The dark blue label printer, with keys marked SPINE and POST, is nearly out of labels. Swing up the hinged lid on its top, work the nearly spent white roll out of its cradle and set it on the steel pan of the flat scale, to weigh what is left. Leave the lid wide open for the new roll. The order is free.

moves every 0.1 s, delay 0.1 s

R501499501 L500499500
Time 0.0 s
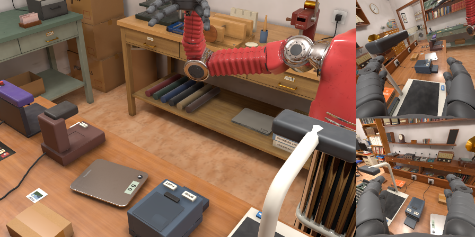C533 R503570471476524406403500524126t518426647i518574647m482574647r482426647e523635547 L601612389404512525528531591126t518574647i518426647m482426647r482574647e708669370

R500504498501501500500t500504500i500496500m500496500r500504500
R500511493502502499500t500507500i500493500m500493500r500507500
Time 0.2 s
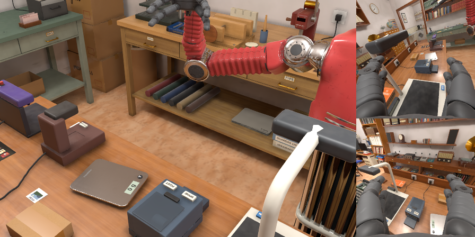C533 R503572471476525406403500525126t518429647i518571647m482571647r482429647e523636547 L601612389404512525528531591126t518574647i518426647m482426647r482574647e708669370

R500522487504503498500t500510500i500490500m500490500r500510500 L501498501
R499534481507505497500t500510500i500490500m500490500r500510500
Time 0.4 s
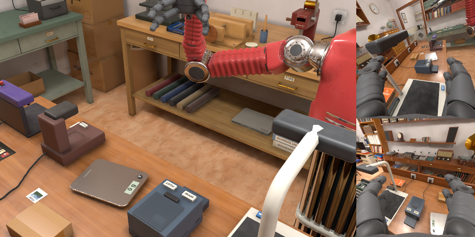C533 R503576468474527407404500527117t518433647i518566647m482566647r482434647e523638546 L601612389404512525528531591126t518574647i518426647m482426647r482574647e708669370

R499541478508506496500t500509500i500490500m500490500r500510500
R499542478508506496500t500507500i500490500m500490500r500510500
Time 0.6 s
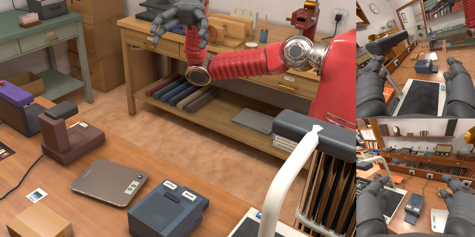C533 R503586463471534411405501531104t518440647i518560647m482560647r482440647e524642546 L601612389404512525528531591126t518574647i518426647m482426647r482574647e708669370

R499543478508506496500t500505500i500489500m500489500r500511500
R499544477508506496500t500505500i500489500m500489500r500511500
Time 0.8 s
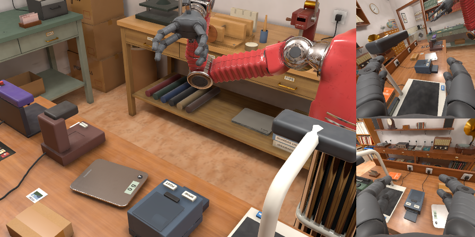C533 R502596458468540414407502536094t518444647i518554647m482554647r482446647e526645546 L601612389404512525528531591126t518574647i518426647m482426647r482574647e708669370

R499543477508506496500t500506500i500489500m500489500r500511500
R498544477508506496500t500507500i500490500m500490500r500510500e503507499
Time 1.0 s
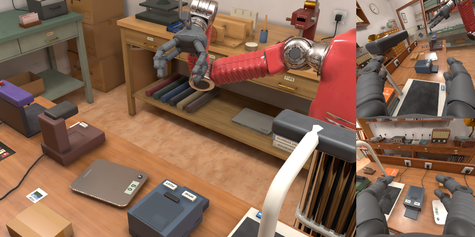C533 R501608452465548419409503541082t518448647i518546647m482546647r482454647e527647547 L601612389404512525528531591126t518574647i518426647m482426647r482574647e708669370

R498544478508505496500t500508500i500496500m500496500r500504500e502506497
R498545477508505496500t500508500i500496500m500496500r500504500e501505496
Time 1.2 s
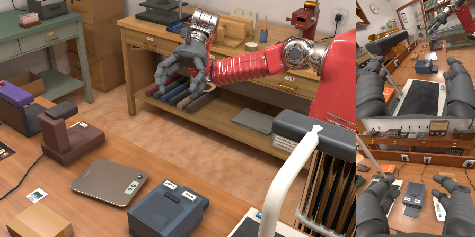C533 R501619447463554424411503545073t518453647i518542647m482542647r482458647e527648546 L601612389404512525528531591126t518574647i518426647m482426647r482574647e708669370

R498544478508506496500t500504500i500500499m500500499r500500499e499503495
R499545478508506496500t500503500i500488499m500488499r500512499e499506492
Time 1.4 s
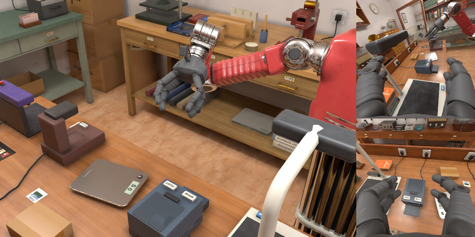C533 R500629442462559429413503549069t518456647i518541647m482541647r482459647e527649545 L601612389404512525528531591126t518574647i518426647m482426647r482574647e708669370

R498545479507506496500t500499500i500499500m500499500r500501500e499508488
R497545479507506497500t500502499e500512484
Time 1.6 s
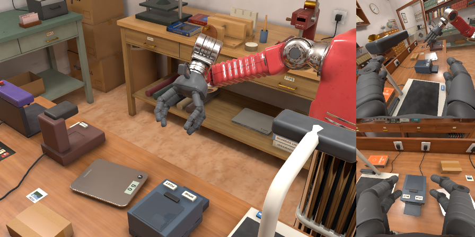C533 R500639438460564434416502553065t518456647i518537647m482537647r482463647e527650542 L601612389404512525528531591126t518574647i518426647m482426647r482574647e708669370

R498544481507505497500t500504499i500504500m500504500r500496500e501514482
R498543482507504497500t500504500e502516482
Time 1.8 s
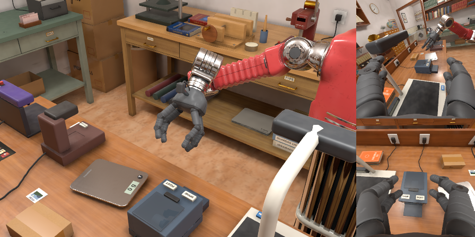C533 R499647434459567438417502556066t518458646i518539647m482539647r482461647e527653538 L601612389404512525528531591126t518574647i518426647m482426647r482574647e708669370

R498540484506504497500
R498534487504504498500
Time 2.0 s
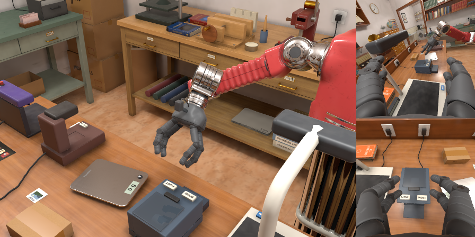C533 R498659430459572444419501559064t518460647i518540646m482540646r482460646e527657534 L601612389404512525528531591126t518574647i518426647m482426647r482574647e708669370

R498528490503503498500
R499522494502501499500
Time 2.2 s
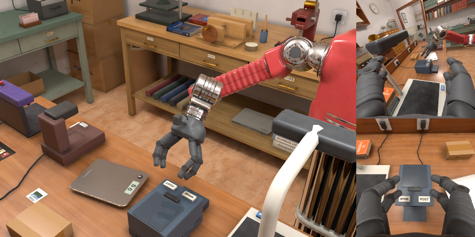C533 R498663428459573446420500561064t518460647i518540646m482540646r482460646e528659532 L601612389404512525528531591126t518574647i518426647m482426647r482574647e708669370

R499516496501501500500
R499511498501501500500
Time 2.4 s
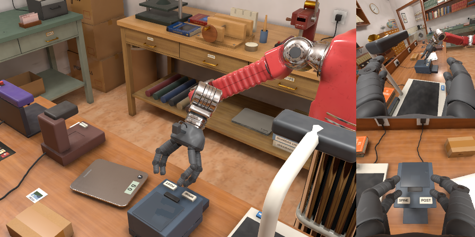C533 R498668427459574447421500561064t518460647i518540646m482540646r482460646e529661532 L601612389404512525528531591126t518574647i518426647m482426647r482574647e708669370

R500505500
hold
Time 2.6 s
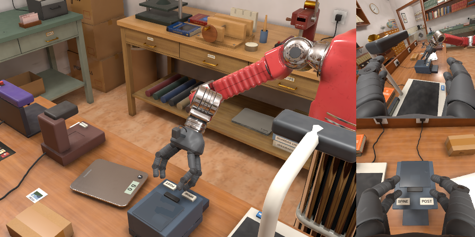C533 R497669427459574447421500561064t518460647i518540646m482540646r482460646e529661531 L601612389404512525528531591126t518574647i518426647m482426647r482574647e708669370

hold
hold
R500499500
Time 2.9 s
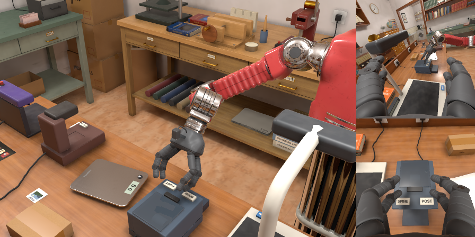C533 R497669427459574447421500561064t518460647i518540646m482540646r482460646e529661531 L601612389404512525528531591126t518574647i518426647m482426647r482574647e708669370

hold
hold
hold
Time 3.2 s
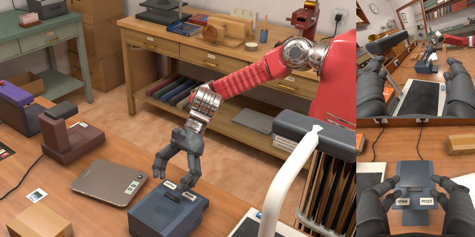C533 R497669427459574447421500561064t518460647i518540646m482540646r482460646e529661531 L601612389404512525528531591126t518574647i518426647m482426647r482574647e708669370

hold
R501498501
R501497501
hold
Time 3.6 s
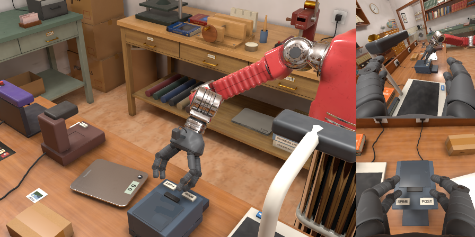C533 R498669427459574447421500561064t518460647i518540646m482540646r482460646e529661531 L601612389404512525528531591126t518574647i518426647m482426647r482574647e708669370

hold
R500500500
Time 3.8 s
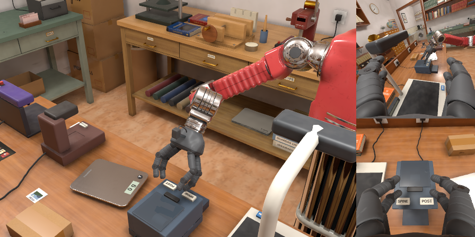C533 R498669427459574447421500561064t518460647i518540646m482540646r482460646e529661531 L601612389404512525528531591126t518574647i518426647m482426647r482574647e708669370

R499505498501500499500
R498512496502501498500
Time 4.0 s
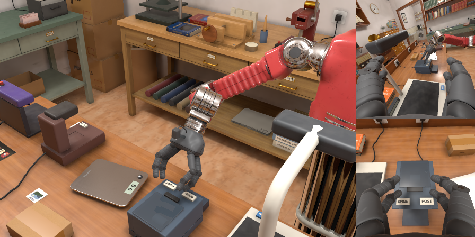C533 R497671426459575448421500561064t518460647i518540646m482540646r482460646e529661531 L601612389404512525528531591126t518574647i518426647m482426647r482574647e708669370

R497515496
R498516497501501499500e506508496
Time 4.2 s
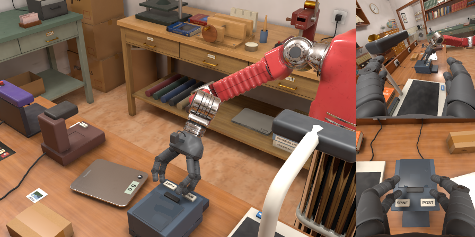C533 R496674426459576449422500562064t518460647i518540646m482540646r482460646e530662530 L601612389404512525528531591126t518574647i518426647m482426647r482574647e708669370

R500514498
R500510499
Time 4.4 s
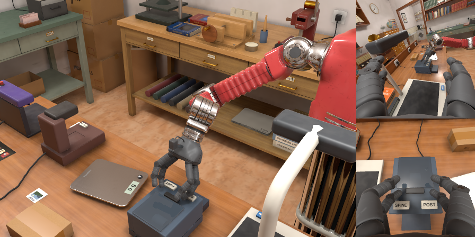C533 R496677425460576450422500562064t518460647i518540646m482540646r482460646e531664529 L601612389404512525528531591126t518574647i518426647m482426647r482574647e708669370

R500507500
R500504500
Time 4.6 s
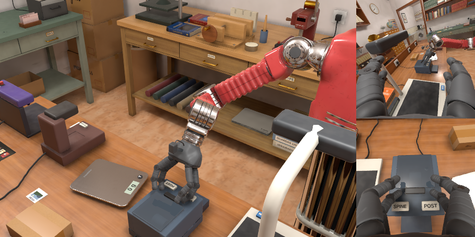C533 R496679425460576450422500562064t518460647i518540646m482540646r482460646e532665530 L601612389404512525528531591126t518574647i518426647m482426647r482574647e708669370

hold
hold
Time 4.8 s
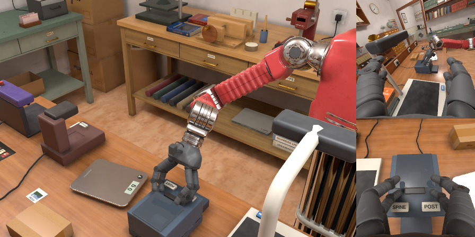C533 R496680425460576450422500562064t518460647i518540646m482540646r482460646e532665530 L601612389404512525528531591126t518574647i518426647m482426647r482574647e708669370

R500500501t500502500i500498500m500498500r500502500
Rt500505500i500495500m500495500r500505500
R501501501t500508500i500491500m500491500r500509500
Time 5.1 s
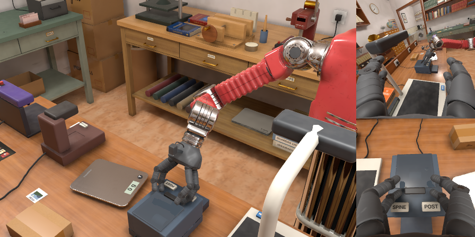C533 R496680425460576450422500562062t518461647i518539646m482540646r482460646e532665530 L601612389404512525528531591126t518574647i518426647m482426647r482574647e708669370

Rt500510500i500489500m500489500r500511500
Rt500511500i500489500m500488500r500512500
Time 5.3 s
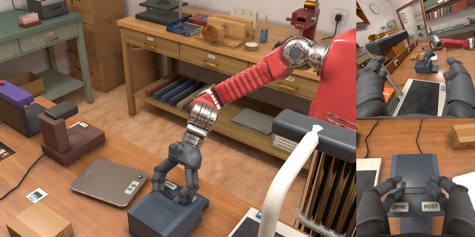C533 R496680425460576449422500562049t518468647i518533647m482534646r482466647e532665530 L601612389404512525528531591126t518574647i518426647m482426647r482574647e708669370

R500501500t500505500i500495500m500494500r500502500
Rt500504500i500495500m500499500r500499500
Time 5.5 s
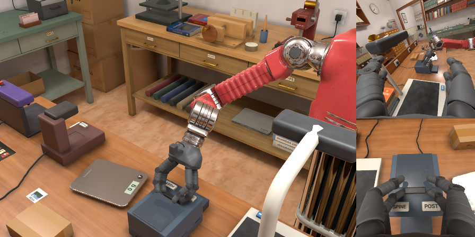C533 R496680425460576449422500562037t518474647i518527647m482531647r482467647e532665530 L601612389404512525528531591126t518574647i518426647m482426647r482574647e708669370

R499500500t500504498i500494498m500492498r500508498
R499497500t500510497i500485496m500484496r500518496
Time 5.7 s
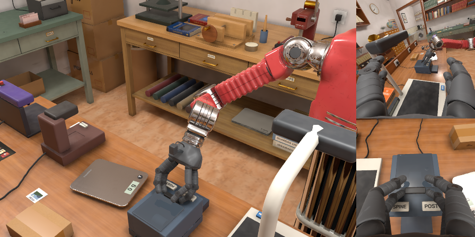C533 R496680425460576450422500562033t518475646i518525646m482530646r482467647e532665530 L601612389404512525528531591126t518574647i518426647m482426647r482574647e708669370

R499491500t500515494i500479492m500475492r500527492 L500499500
R499482499t500511496i500484494m500477493r500525493
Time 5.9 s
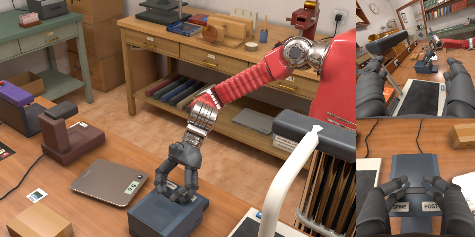C533 R496679425460577450422500562021t518481645i518518644m482529646r482468646e531664529 L601612389404512525528531591126t518574647i518426647m482426647r482574647e708669370

R497475497499500501500t500504498i500495498m500481494r500522494
R495471494498500502500t500487505i500517507m500495501r500509501
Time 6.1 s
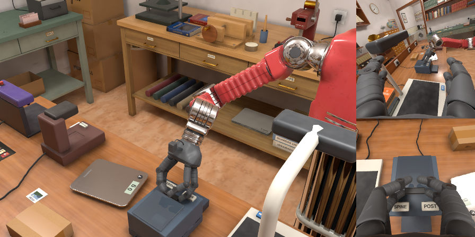C533 R496675424460576450422500562002t518489641i518507640m482528646r482468646e530663528 L601612389404512525528531591126t518574647i518426647m482426647r482574647e708669370

R492469490497500502500t500487505i500518507r500510500
R490470487497500502500m500494501r500512500e493495481
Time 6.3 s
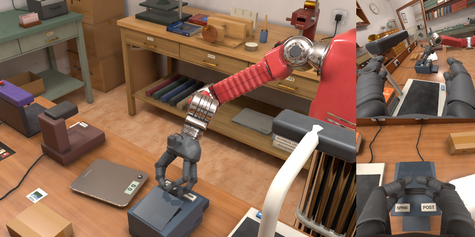C533 R495668423459575448422500562018t518482645i518515644m482529647r482468647e528661525 L601612389404512525528531591126t518574647i518426647m482426647r482574647e708669370

R487472484497500503500m500492499r500514498e494496478
R484475482496500503500m500490499r500515498
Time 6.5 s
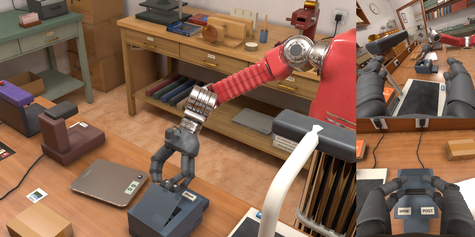C533 R491661419457573446422500562032t518476646i518524646m482530648r482468648e527660520 L601612389404512525528531591126t518574647i518426647m482426647r482574647e708669370

R483479480496500503500m500489498r500516497
R482484479496500504500m500488498r500517497
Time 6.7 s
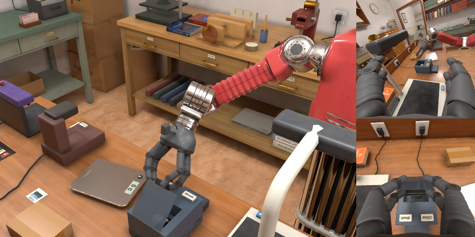C533 R489657415456571445422500562032t518476646i518524647m482530648r482468648e525658515 L601612389404512525528531591126t518574647i518426647m482426647r482574647e708669370

R481487477496500504500m500487497r500518496
R481491477496500504500r500519495
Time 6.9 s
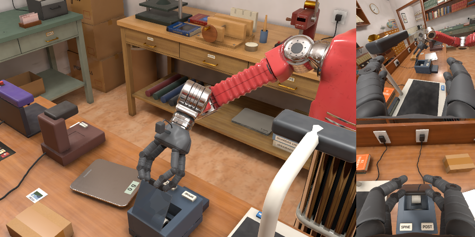C533 R485654410454568443422500562032t518476646i518524647m482530648r482469648e525657511 L601612389404512525528531591126t518574647i518426647m482426647r482574647e708669370

R481495478495500504500m500485496r500521495
R485498482496500503500r500522494
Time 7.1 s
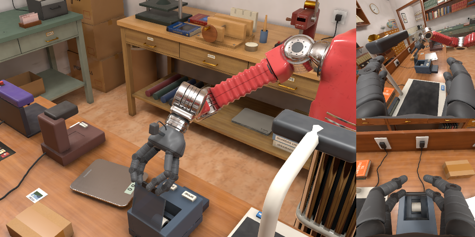C533 R479652403452564440422500562032t518476646i518524647m482530648r482469648e525657507 L601612389404512525528531591126t518574647i518426647m482426647r482574647e708669370

R489500487497500503500m500483495r500522494e503504489
R492500491497500503500m500482495r500523493
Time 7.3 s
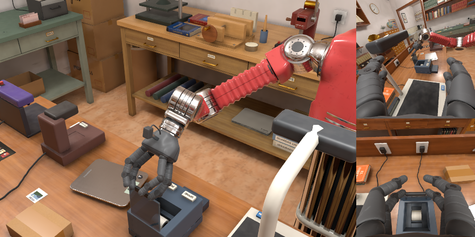C533 R477652401451563439422500562032t518476646i518524647m482530648r482470648e525657504 L601612389404512525528531591126t518574647i518426647m482426647r482574647e708669370

R495500494m500481494r500524492
R497499498m500480494r500525492
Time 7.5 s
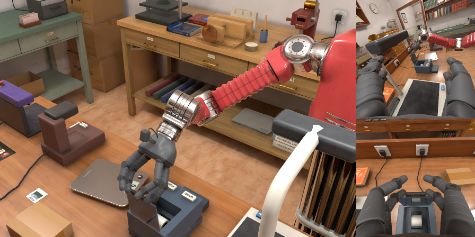C533 R475653399450561438422500562032t518476646i518524647m482530648r482470648e525658503 L601612389404512525528531591126t518574647i518426647m482426647r482574647e708669370

R499498500m500479494r500526492
Rm500478493
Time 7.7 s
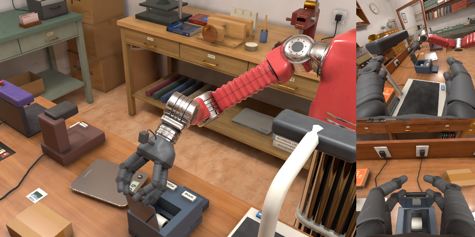C533 R475653398450561438422500562032t518476646i518524647m482531647r482470648e525657503 L601612389404512525528531591126t518574647i518426647m482426647r482574647e708669370

Rm500476493r500527491
Rt500497500i500503500m500478493r500525491
R501498501500500499500t500493500i500507500m500482494r500522492
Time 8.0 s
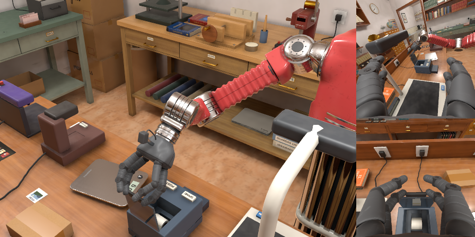C533 R475653398450561438422500563033t518475646i518525647m482531647r482470647e525658503 L601612389404512525528531591126t518574647i518426647m482426647r482574647e708669370

R500498500501500499500t500490500i500510500m500485494r500518493
R500498500502500498500t500489500i500511500m500489495r500513494
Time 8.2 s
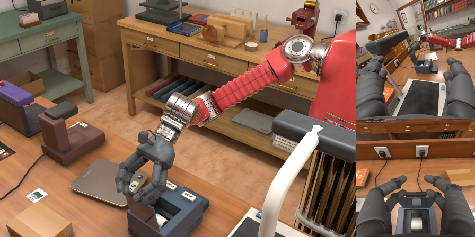C533 R475653398451561438422500563041t518471646i518528647m482531647r482471647e525657502 L601612389404512525528531591126t518574647i518426647m482426647r482574647e708669370

R500497501503500498500t500489500i500511500m500494497r500508496
R500497501503500498500t500489500i500512500m500500498r500502497
